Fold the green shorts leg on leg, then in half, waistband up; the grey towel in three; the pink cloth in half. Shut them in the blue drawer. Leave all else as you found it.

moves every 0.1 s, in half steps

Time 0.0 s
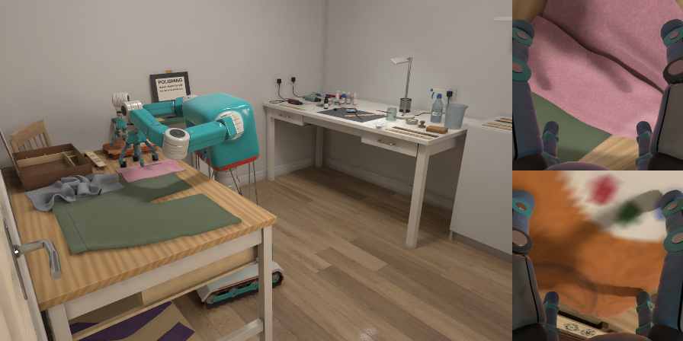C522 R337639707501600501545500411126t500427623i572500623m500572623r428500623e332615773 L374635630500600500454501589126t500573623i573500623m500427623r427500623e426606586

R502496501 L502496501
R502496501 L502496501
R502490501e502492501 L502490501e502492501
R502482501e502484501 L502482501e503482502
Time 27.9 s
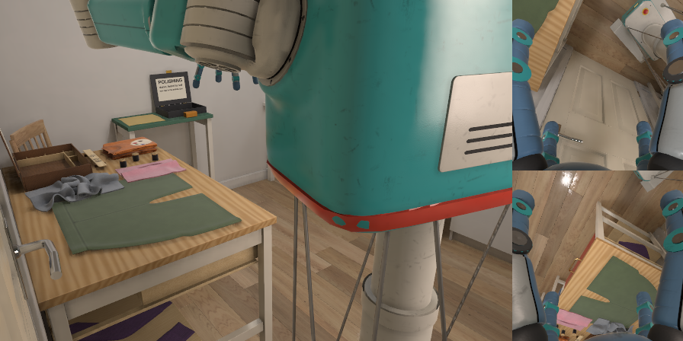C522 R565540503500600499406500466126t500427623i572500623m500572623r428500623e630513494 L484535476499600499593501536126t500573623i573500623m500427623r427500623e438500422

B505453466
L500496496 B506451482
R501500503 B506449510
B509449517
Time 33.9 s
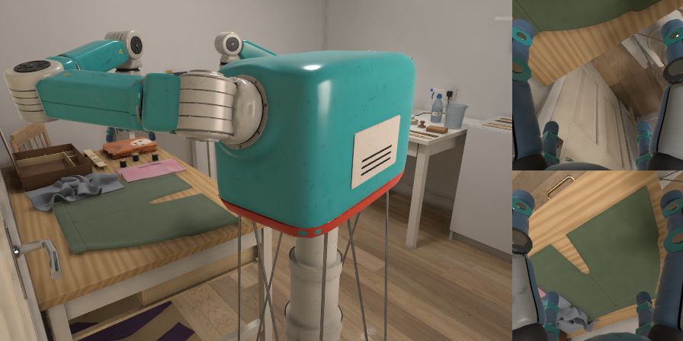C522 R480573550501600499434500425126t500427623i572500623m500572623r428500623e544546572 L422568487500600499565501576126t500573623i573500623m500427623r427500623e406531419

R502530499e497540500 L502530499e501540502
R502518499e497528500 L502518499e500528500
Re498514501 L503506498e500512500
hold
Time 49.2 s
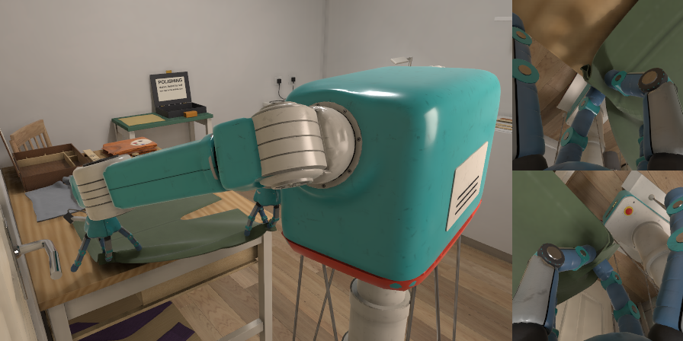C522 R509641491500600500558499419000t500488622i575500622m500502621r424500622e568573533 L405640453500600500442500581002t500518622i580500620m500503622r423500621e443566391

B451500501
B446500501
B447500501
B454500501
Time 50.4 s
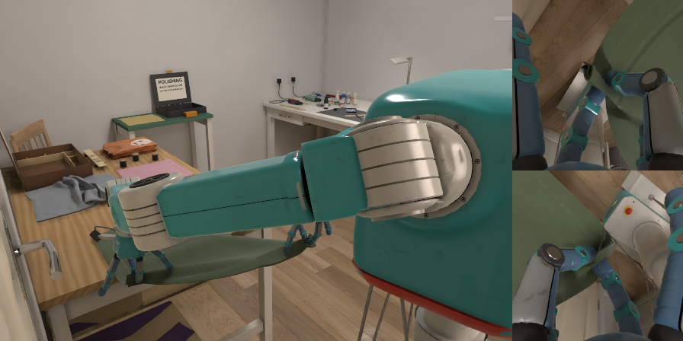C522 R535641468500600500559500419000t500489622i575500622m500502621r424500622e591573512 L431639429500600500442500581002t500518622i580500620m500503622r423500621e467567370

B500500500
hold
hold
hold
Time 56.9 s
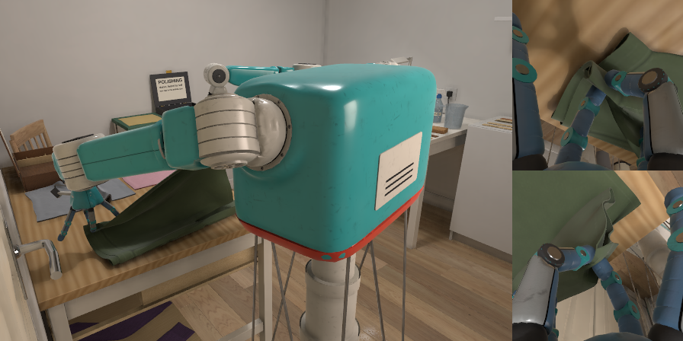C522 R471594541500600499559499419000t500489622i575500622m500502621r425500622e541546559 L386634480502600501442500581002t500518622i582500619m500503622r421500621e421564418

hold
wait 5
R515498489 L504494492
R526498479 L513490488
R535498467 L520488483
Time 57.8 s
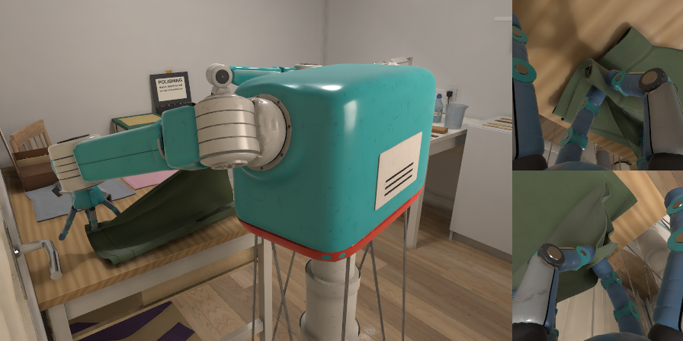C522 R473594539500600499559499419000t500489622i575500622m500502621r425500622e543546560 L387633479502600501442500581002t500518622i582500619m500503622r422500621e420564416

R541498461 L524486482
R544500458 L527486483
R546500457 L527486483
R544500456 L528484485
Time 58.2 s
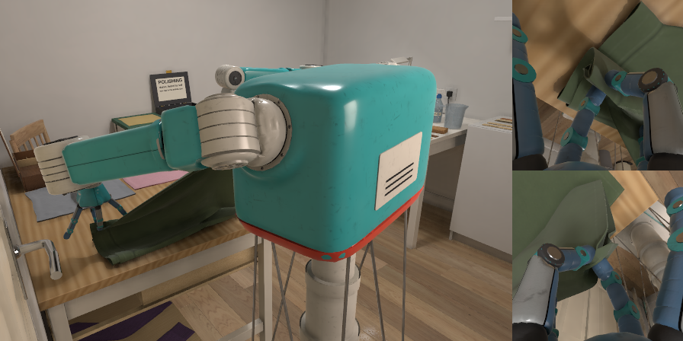C522 R482594531500600499559499419000t500489622i575500622m500502621r425500622e547547562 L392630476501600501442500581002t500518622i582500619m500503622r422500621e417562409

R541500458 L527484486
R536500464 L523486488
R529498472 L520488490
R517498483 L513490493
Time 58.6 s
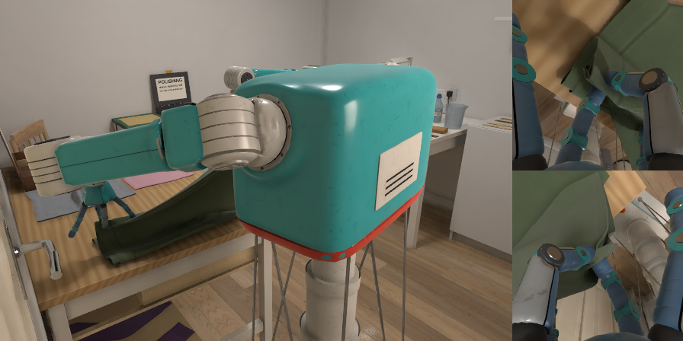C522 R489595523500600499559499419000t500489622i575500622m500502621r425500622e550548564 L397628473501600501442500581002t500518622i583500619m500503622r423500621e416561404

R507496493
hold
hold
R502496499
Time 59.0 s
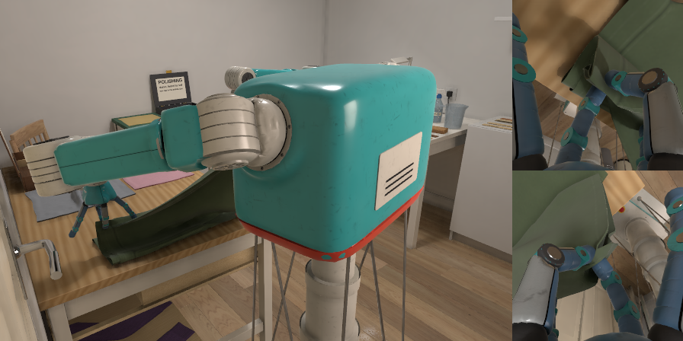C522 R490595523500600499559499419000t500489622i575500622m500502621r425500622e550548564 L397628473501600501442500581002t500518622i583500619m500503622r423500621e415561404

hold
hold
hold
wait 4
R512498482 L505496496
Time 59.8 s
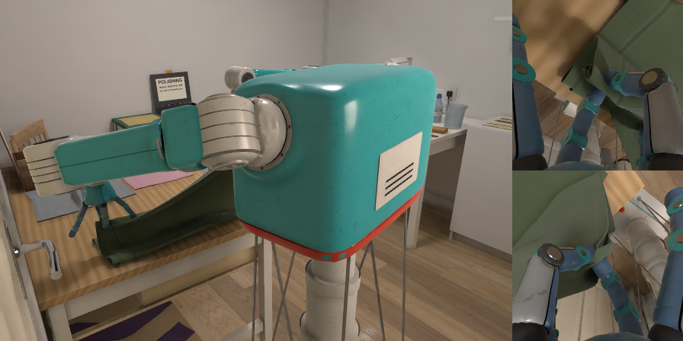C522 R490595523500600499559499419000t500489622i575500622m500502621r425500622e550548564 L397628473501600501442500581002t500518622i583500619m500503622r423500621e415561404

R522500462 L505494494
R530502449 L509492491
R534502444 L510492490
R531502448 L509494491
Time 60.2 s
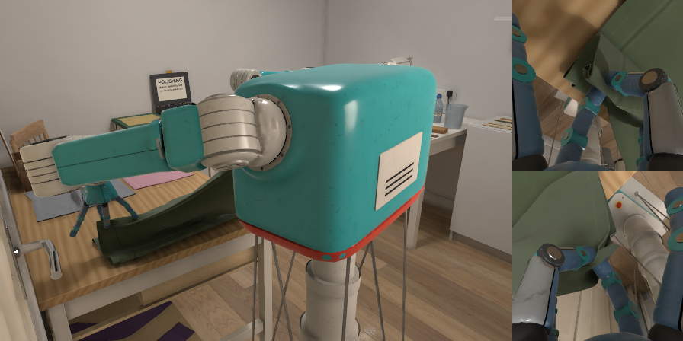C522 R494595514500600499559499419000t500489622i575500622m500502621r425500622e548549563 L399627472501600501442500581002t500518622i583500619m500503622r423500621e415560402

R526500457 L507494493
R516498474
hold
hold
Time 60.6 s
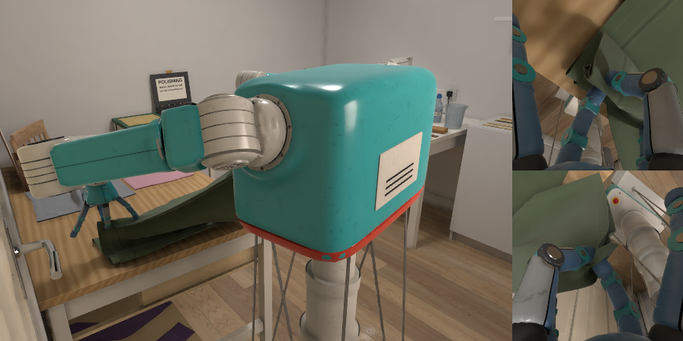C522 R498596507500600499559499419000t500489622i575500622m500502621r425500622e546550562 L399627471501600501442500581002t500518622i583500619m500503622r423500621e415560401

hold
hold
R502480496 L506488495
R501464494 L510480493
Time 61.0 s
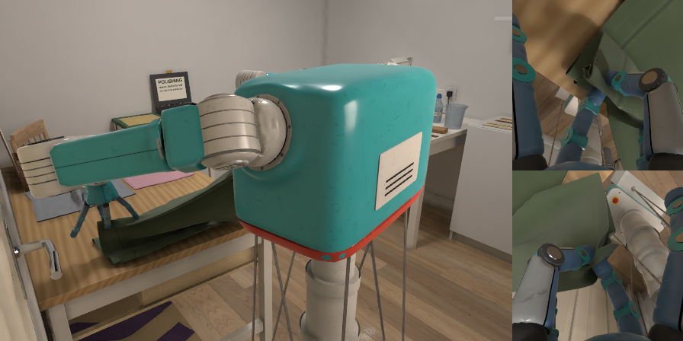C522 R498595507500600499559499419000t500489622i575500622m500502621r425500622e546549562 L400626471501600501442500581002t500518622i583500619m500503622r423500621e415560401

R503452493 L511474492
R504450495 L515476489
R504452495 L512476489
R504458495 L510480490
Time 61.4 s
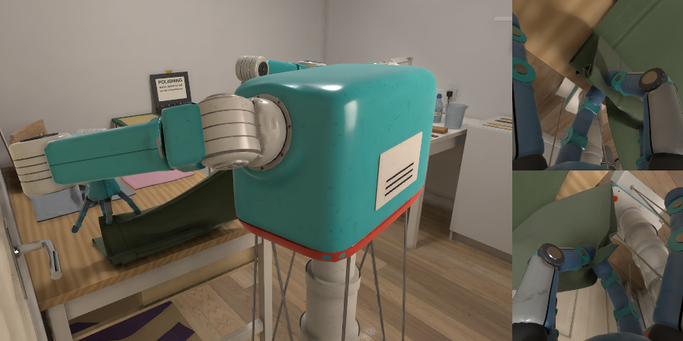C522 R499585506500600499559499419000t500489622i575500622m500502621r425500622e545544561 L402622469501600501442500581002t500518622i583500619m500503622r423500621e414558398

R502472496 L506486495
hold
R502496499
hold
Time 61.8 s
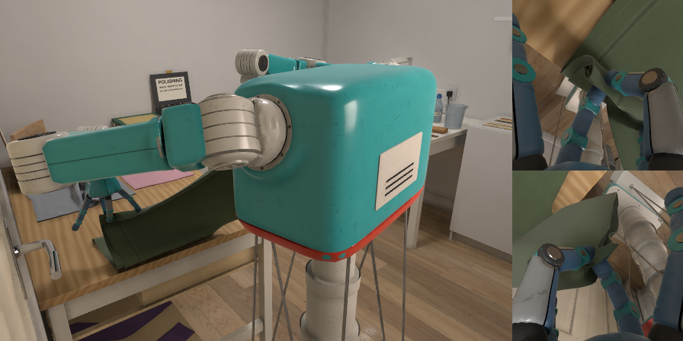C522 R499582506500600499559499419000t500489622i575500622m500502621r425500622e544542561 L403620469501600501442500581002t500518622i583500619m500503622r423500621e414557397

hold
hold
hold
hold
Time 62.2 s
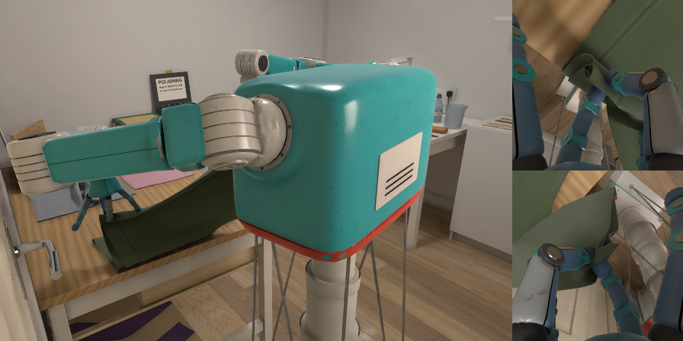C522 R499582506500600499559499419000t500489622i575500622m500502621r425500622e544542561 L403620469501600501442500581002t500518622i583500619m500503622r423500621e414557397

hold
hold
hold
hold
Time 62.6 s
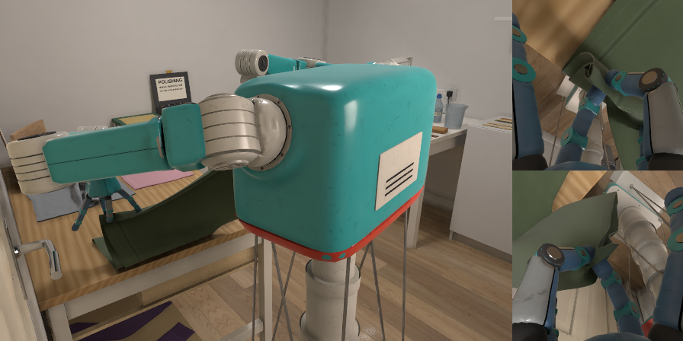C522 R499582506500600499559499419000t500489622i575500622m500502621r425500622e544542561 L403620469501600501442500581002t500518622i583500619m500503622r423500621e414557397

R499502506 L500500500
R497508512501500502500 L498504501
R494514516 L498508501
R494516519 L498508501
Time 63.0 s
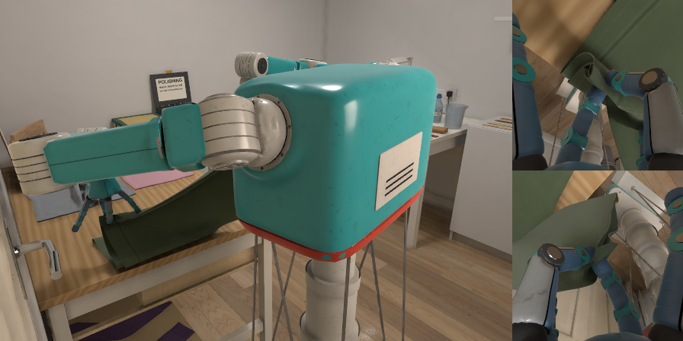C522 R498585508500600499559500419000t500489622i575500622m500502621r425500622e545543562 L402622469501600501442500581002t500518622i583500619m500503622r423500621e414558398

R492518520 L498508501
R491518521501500502500 L498510504
R490520524e511504505 L498510504
R491522526 L497510502
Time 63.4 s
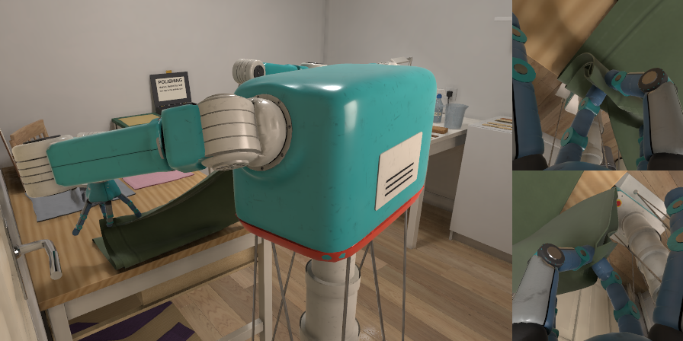C522 R495590513499600500559500419000t500489622i575500622m500502621r425500622e548545563 L402625470501600501442500581002t500518622i583500619m500503622r423500621e414559399

R489522525503500500500 L497510502
R487524527 L498510504
R487528529 L496510505
R486530532501500502500 L496512505
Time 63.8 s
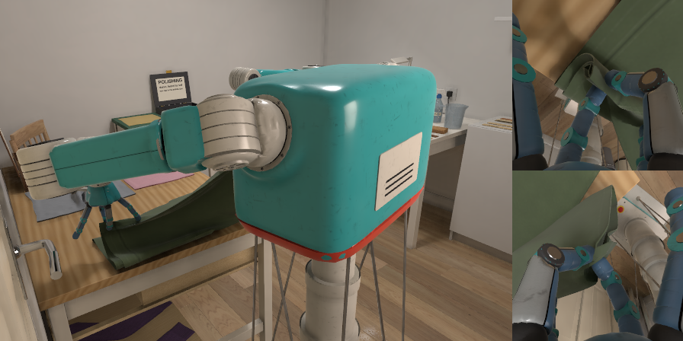C522 R492596519499600501559501419000t500489622i575500622m500502621r425500622e550548564 L401628471501600501442500581002t500518622i583500619m500503622r423500621e415561401

R485530531 L496510505
R483530532501502502500 L495510504
R482534533 L495510504
R481536536503500500500 L496510505
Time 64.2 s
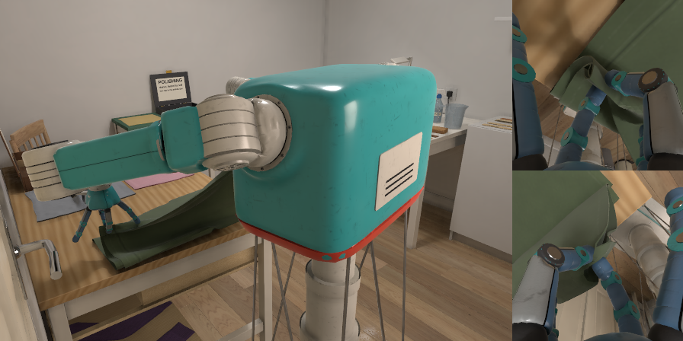C522 R488603527498600501558502419000t500489622i575500622m500502621r425500622e551552564 L400631472501600501442500581002t500518622i583500619m500503622r423500621e416563403

R481538536 L495510506
R480536534502500503500 L495510506
R478538535 L496510505
R480538537 L495508504500500503500
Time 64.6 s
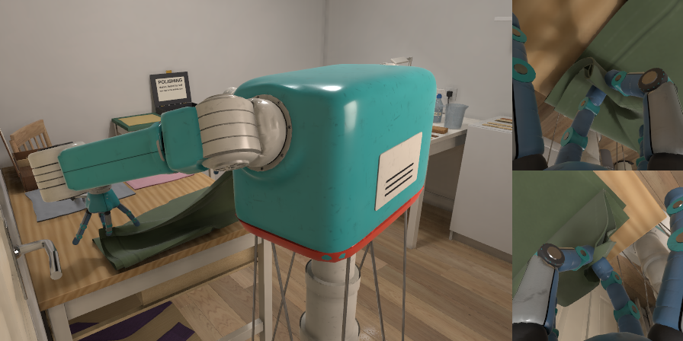C522 R485611534498600503558503419000t500489622i575500622m500502621r425500622e551556563 L398633474501600501442500581002t500518622i583500619m500503622r423500621e417564405

R478538538503500500500 L495508504
R478536538 L496508505
R477536536501500502500 L495508506
R478538538502500503500 L495506506
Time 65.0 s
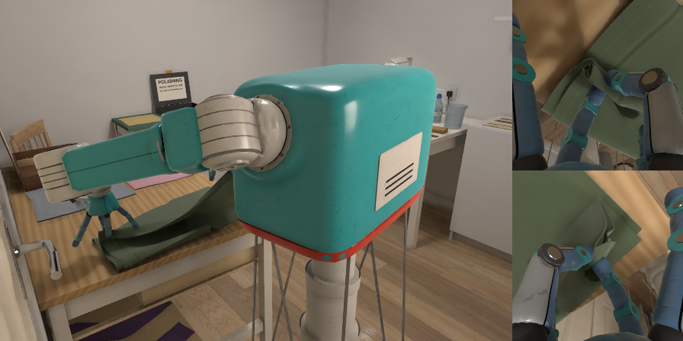C522 R479621543498600503558504419000t500489622i575500622m500502621r425500622e550560562 L397636475500600500442500581002t500518622i583500619m500503622r423500621e417565407

R476536539 L496506505
R476536539 L496506505
R475534538 L495506504
R477532536503500500500 L495504504
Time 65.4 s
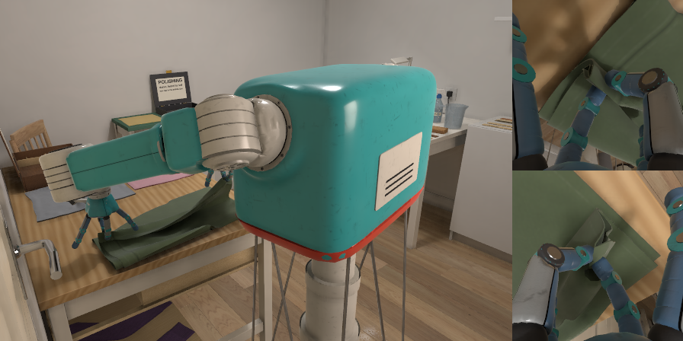C522 R473630552497600504558505419000t500489622i575500622m500502621r425500622e546563559 L396638476500600500442500581002t500518622i583500619m500503622r423500621e418567409

R478526535 L498504504
R479524532502500503500 L498502504
R479520532502500503500 L498502504
R481516531505502504500 L497502502
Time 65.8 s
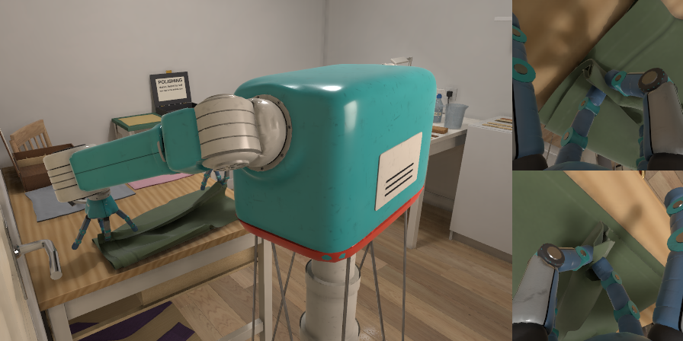C522 R469636559496600506558507419000t500489622i575500622m500502621r425500622e542566556 L395640477500600500442500581002t500518622i583500619m500503622r423500621e419567411

R480512527505500504500 L498502501
R483512524505500504500 L498502501
R485510523505500504500 L500502503
R485510523505500504500 L500500503
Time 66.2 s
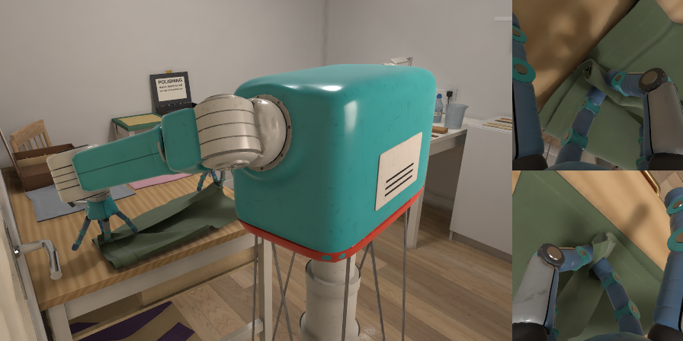C522 R464639565493599509558511419000t500489622i575500622m500502621r425500622e538567552 L395641478500600500442500581002t500518622i583500619m500503622r423500621e420568413

R486508522505500504500 L498500501
R488506518505500504500
R491504519 L499500498
R492502516504500502500
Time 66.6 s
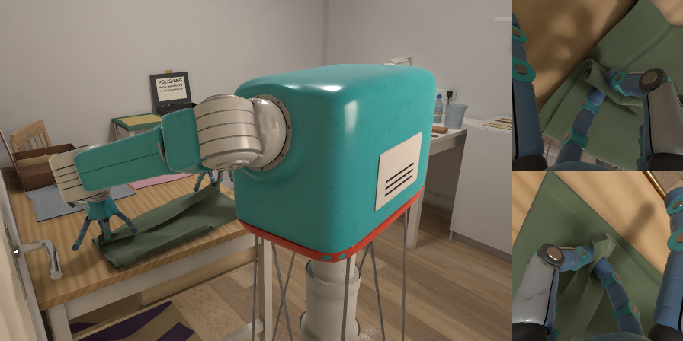C522 R461641569491599512558515420000t500489622i575500622m500502621r425500622e535568549 L394641479500600501442500581002t500518622i583500619m500503622r423500621e420568413

L499498498498500501500
R501496504
hold
hold
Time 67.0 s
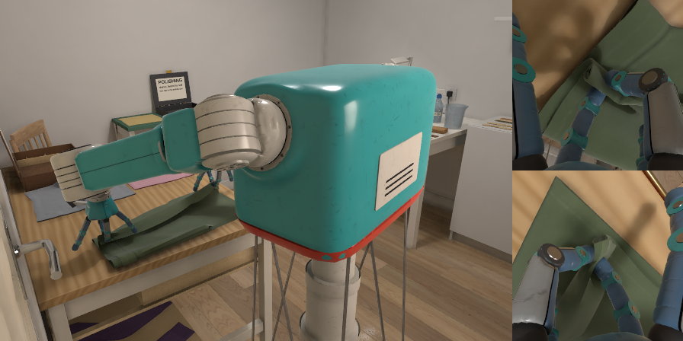C522 R460642571491599513558516420000t500489622i575500622m500502621r425500622e534568548 L394642479500600500442500581002t500518622i583500619m500503622r423500621e420568414

hold
R499498506503502500500t500519487i502500499m500475478r499500499 L497498502501500502500t500479488i503500498m500527475r499500499
R494498512505502504500t500505495i509500496m500494492r491500495 L493500510502500503500t500492495i507500495m500506491r492500495
R490498517506500505500t500486501i513500493m500520502r483500490 L488502514504500502500t500509500i511500492m500477501r486500491
R490498520506500505500t500477502i515500491m500531503 L486502515504500502500t500516502i509500493m500468502r484500489
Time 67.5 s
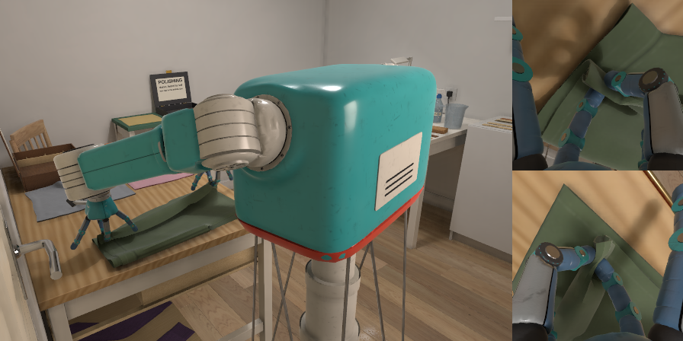C522 R459642573489598516557519420004t500487621i582500619m500504619r417500618e533568547 L393642481499600502442498581005t500518621i587500616m500499621r417500618e421569416

R487496519506500505500t500475502i511500492m500535503r489500492 L487500519505500504500t500519502m500462501r487500491
R484496519506500505500t500486501i510500492m500522502r493500494 L486498522505500504500t500512501i504500496m500474500
R484496522509500506500t500496500m500509500 L485498523506500505500t500504500i504500496m500488500
R483496524510500507500t500501500m500501500 L485496523507500507500i504500497m500497500r499500499
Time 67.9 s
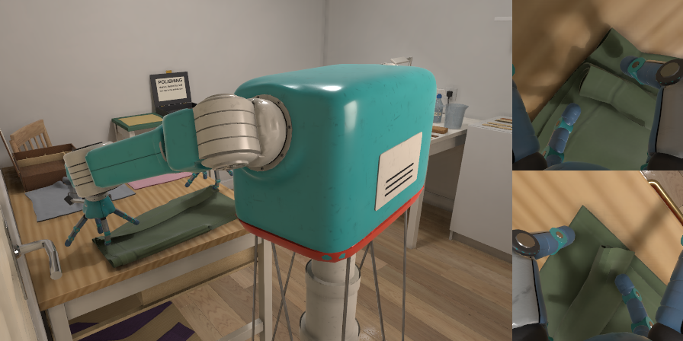C522 R455642578485597521556526421058t500464623i595500610m500535623r406500610e529568544 L389643486496600505442493581057t500536623i594500611m500465623r404500609e424569421

R483496524510500507500 L485496523507500507500t500499500
R481496526510500507500r499500499 L483496524507500507500t500499500m500501500
R480496524510500507500 L483498524508500504500r499500499
R486496518509500506500e465496454 L484498522508500504500
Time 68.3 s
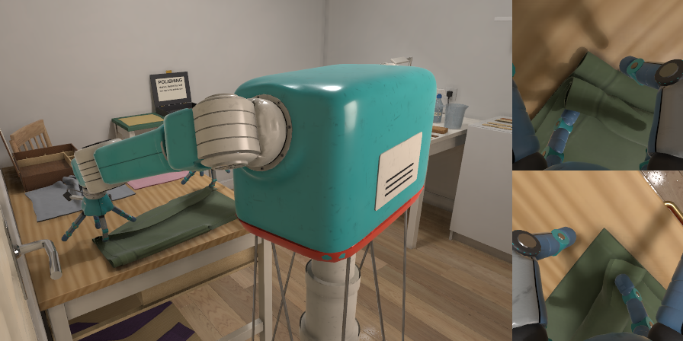C522 R451642584480594528555534423056t500466623i596500608m500535623r404500609e523568537 L385643491492599511442487581056t500535623i597500608m500465623r405500610e427569426

R496496508e481498474 L492496513
Re494500492
hold
R502496499
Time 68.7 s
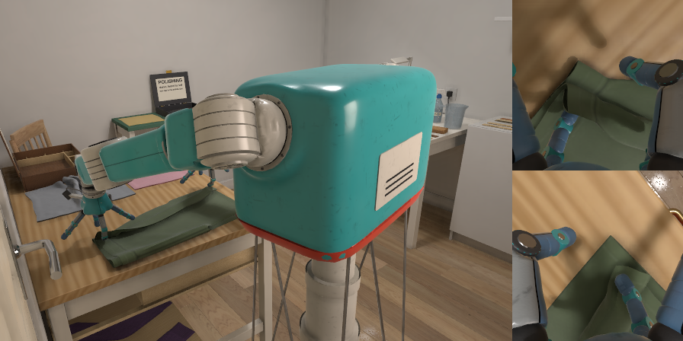C522 R450642585479593530554536424056t500466623i596500608m500535623r404500608e521568534 L384642493491599513442484580056t500535623i597500608m500465623r405500610e428569428

L500498497
hold
hold
L502498499
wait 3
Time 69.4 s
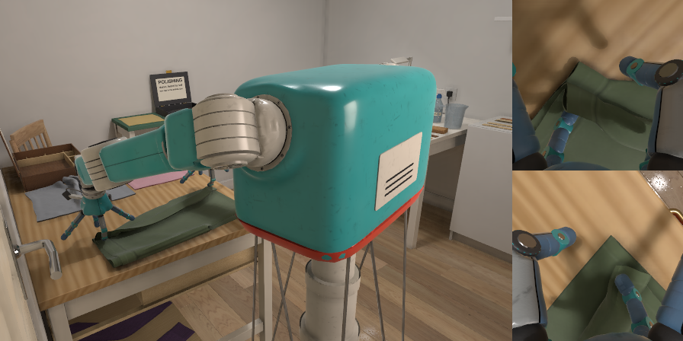C522 R450641585479593530554536424056t500466623i596500608m500535623r404500608e521568534 L384643493491599513442484580056t500535623i596500608m500465623r405500610e428569429

R502488496 L498496504502500503500
R505480494497500500500 L494496512506500505500
R511476492496500498500 L494494519506500505500
R512474486496500498500 L495492523506500505500
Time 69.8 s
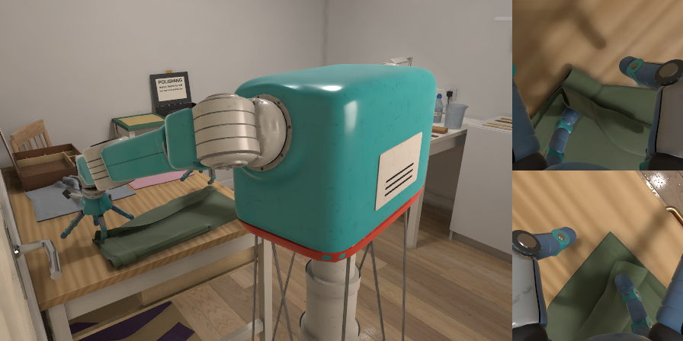C522 R451639584479594528554535424056t500466623i596500608m500535623r404500608e526567541 L383643495489598516443481580056t500535623i596500608m500465623r405500610e429569430

R513472483496500498500 L496494525509500506500
R516472481495500496500 L497494527510500507500
R516472478494500495500 L498494528510500507500
R517472476494500495500 L502494530509500506500
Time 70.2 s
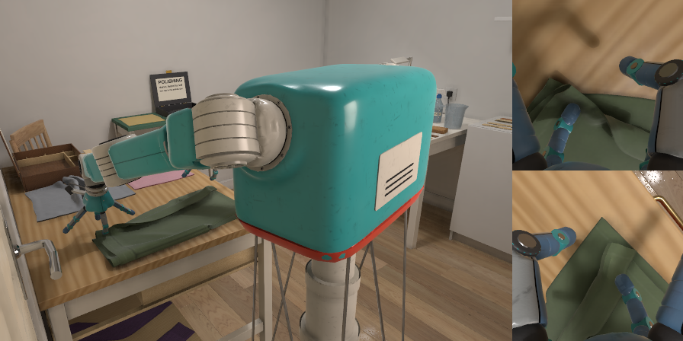C522 R454633580482595525555531423056t500466623i596500608m500535623r404500608e532564549 L382642501484596522444473578056t500535623i596500608m500465623r405500610e432569434

R519472474492500496500 L509494533509500506500
R520474473492500496500 L511492536507500507500
R520476473494500495500 L513494535506500505500
R517480476495500496500 L514494529506500505500e539498544
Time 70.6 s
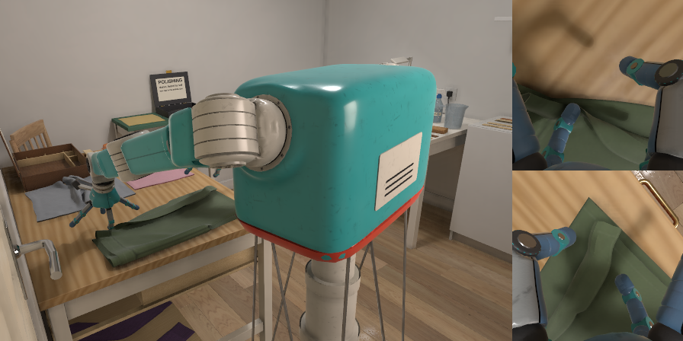C522 R458629575485597520556525421056t500466623i596500608m500535623r404500608e536561553 L383641509480594528445466577056t500535623i596500608m500465623r405500610e438569441

R511486485 L510496517e525498524
Le509500509
L499496498
hold
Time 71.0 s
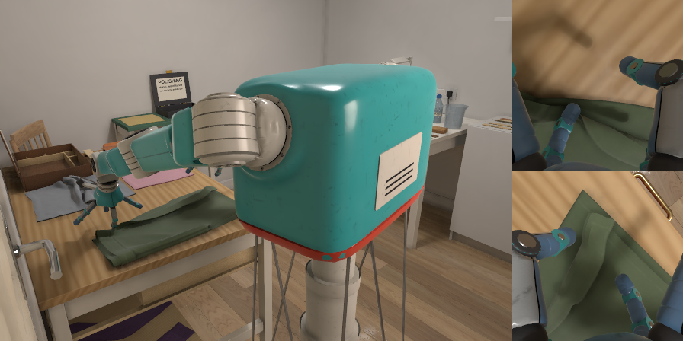C522 R459627573486597519556524421056t500466623i596500608m500535623r404500608e538560554 L385641511479593529446464576055t500535623i596500608m500465623r405500610e441568444

hold
hold
L502496499
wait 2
L502496499 B504500500
B517500500
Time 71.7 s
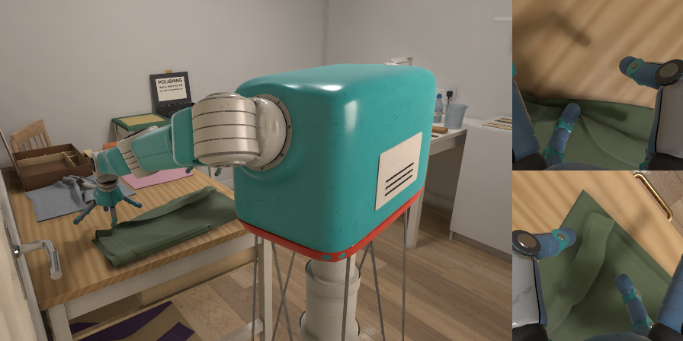C522 R459627573486597519556524421056t500466623i596500608m500535623r404500608e537560555 L384641512479593529446464576055t500535623i596500608m500465623r405500610e441568445

B531500500
B537500500
B534500500
B523500500
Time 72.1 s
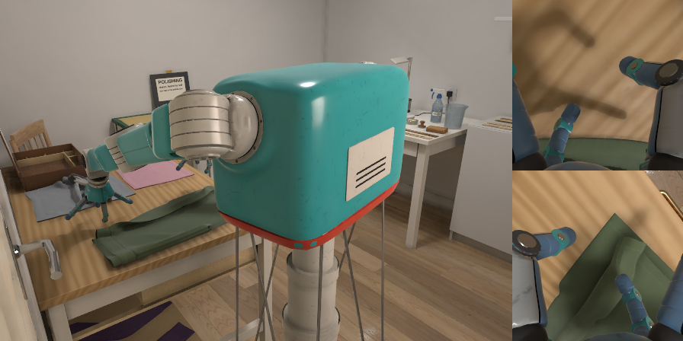C522 R447628583486597519556523421056t500466623i596500608m500535623r404500608e526560564 L373642522479594529446465576055t500535623i596500608m500465623r405500610e430568454

hold
hold
hold
hold
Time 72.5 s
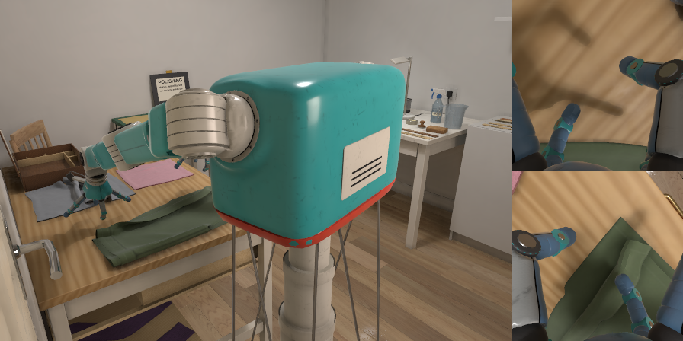C522 R447627584486597519556524421056t500466623i596500608m500535623r404500608e525560566 L372641523479593529446464576055t500535623i596500608m500465623r405500610e429568456

hold
hold
hold
hold
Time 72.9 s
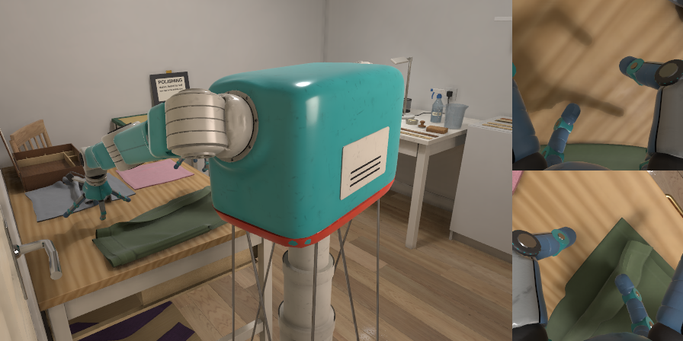C522 R446627584486597519556524421056t500466623i596500608m500535623r404500608e525560566 L372641523479593529446464576055t500535623i596500608m500465623r405500610e429568456

hold
R504496495t500492500m500508500 L510490500t500508500m500492500e468510466
R506496488501500502500t500485500m500515500 L523482498t500515500m500485500e443514438
R505498486 L525480494499500498500e455510444
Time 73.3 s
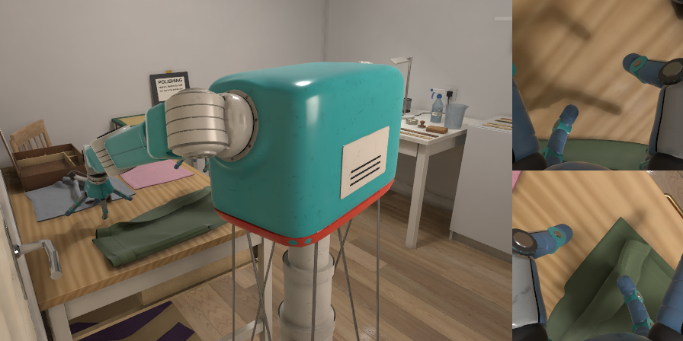C522 R447627583486597519556524421068t500459623i596500608m500540623r404500608e526560566 L373639523479593529446464576068t500541623i596500608m500460623r405500610e423570449

R506498484503500500500m500509500 L535478494e467504457
R510498480504500502500 L548472498499500498500
R513498473505500504500 L557468494498500497500
R512502469505500504500 L563472492
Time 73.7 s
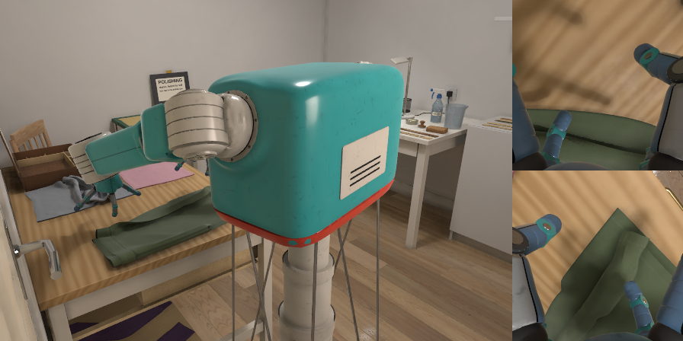C522 R448627579484596522556527422085t500451623i596500608m500549623r404500608e528560568 L382634522480594527445466576085t500549623i596500608m500451623r405500610e416570440

R511504467504500502500 L564476493498500497500
R512504465504500502500 L566482492496500495500
R509506461502500503500 L569490490
R508510457501500502500 L572500487
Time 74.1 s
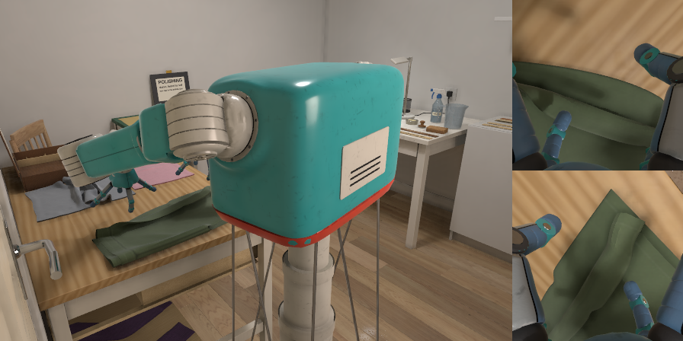C522 R450629572482595525555530422085t500451623i596500608m500549623r404500608e530562569 L396631521482595526444469577085t500549623i596500608m500451623r405500610e413570435

R509518454 L571510486
R509528454 L570518484
R506534464 L558522488
R502532476 L537524493
